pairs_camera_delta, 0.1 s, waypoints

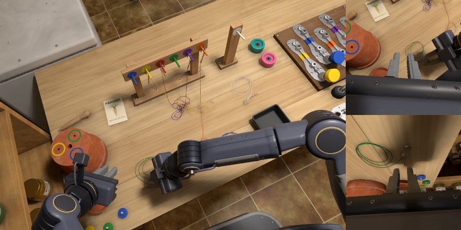R -66 217 817, -50 49 71, 32 87 -37, 15. L -171 150 683, 19 -18 96, 97 21 -15, 15. Camera 879, -6 -41 -91

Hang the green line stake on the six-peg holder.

R: position x=-2 y=+3 z=+1 rotation rx=-1.9 ry=+1.1 rz=+2.0 | L: position x=+0 y=+0 z=+0 rotation rx=+0.0 ry=-0.4 rz=+0.1
